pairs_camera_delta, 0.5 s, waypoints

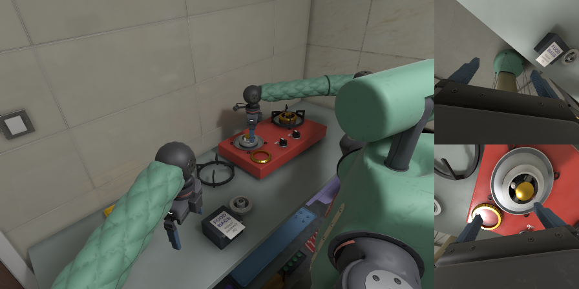R 179 -55 1331, 8 84 54, 18 -55 82, 110. L -75 212 687, 8 84 54, 40 -52 75, 110. Base. Camera 863, -7 -84 -54

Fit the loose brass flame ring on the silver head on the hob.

R: position x=+30 y=+58 z=-53 rotation rx=+0.7 ry=+11.1 rz=+7.3 | L: position x=+0 y=+0 z=+0 | base forward=+0 left=-1 turn_left=+0.0
